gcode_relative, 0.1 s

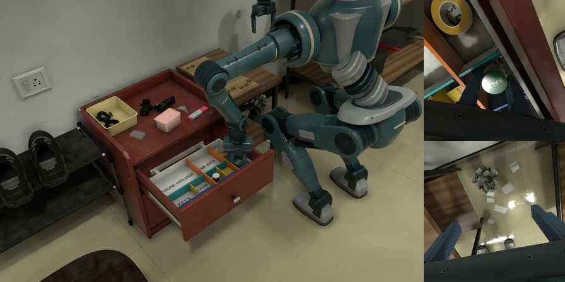R 604 -130 598, -1 0 -100, -1 -100 0, 110. L 115 405 331, 1 0 -100, -63 -77 0, 35. Base. Camera -805 1071 1386, 66 -40 -64, -56 -83 -7

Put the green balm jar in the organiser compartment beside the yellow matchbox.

T2 G91 G1 X0.0 Y0.0 Z0.0 A-0.1 B0.2 C0.0 S25.6
